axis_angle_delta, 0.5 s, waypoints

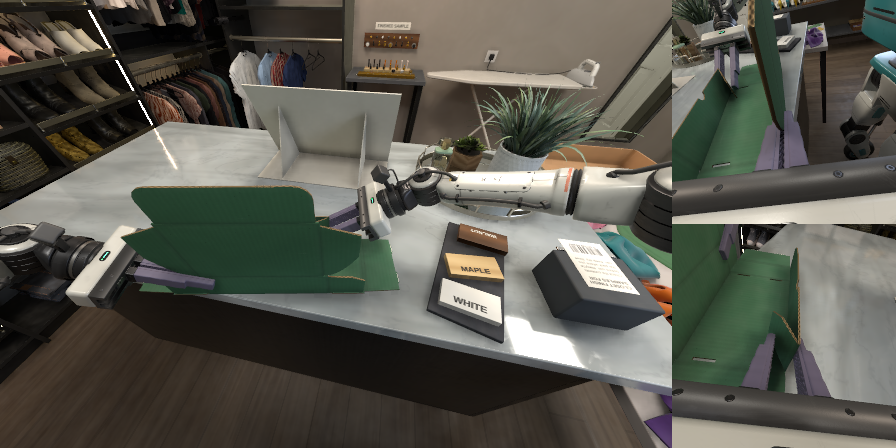R 529 41 29, 1 85 -53, 100 -1 1, 27. L 382 237 57, 4 -92 -39, -100 -1 -7, 3. Base. Head 0 45. Camera 151 1 432, 71 0 -70, 0 -100 0

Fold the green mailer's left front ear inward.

right position: -0.5 -5.2 -0.1; rotation: -1.00 0.06 0.02 6.8; gripper: 6.2
left position: 0.0 -0.2 -0.4; rotation: 0.96 -0.06 0.28 0.5; gripper: 0.0
base: 0.0 0.0 0.0
